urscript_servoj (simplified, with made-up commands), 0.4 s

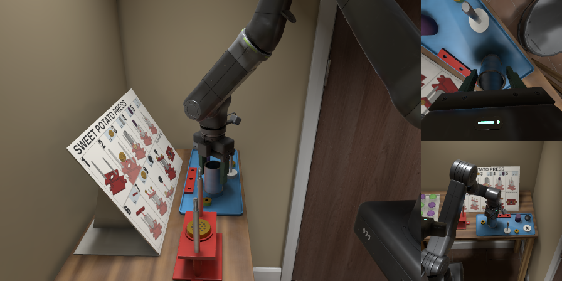R joints 32 55 83 0 42 -77, 471 -335 65, 0 0 -100, -71 70 0, 66. Torso joints 482. Base. Camera 511 359 498, -4 -90 -43, -100 5 0
servoj([0.5600, 0.9574, 1.4559, -0.0020, 0.7298, -1.3492])
rq_move(102)
set_torso([0.482])
set_base([0.000, 0.000, 0.0000])

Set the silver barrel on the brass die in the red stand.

servoj([0.5610, 0.9581, 1.4536, -0.0016, 0.7328, -1.3505])
rq_move(114)
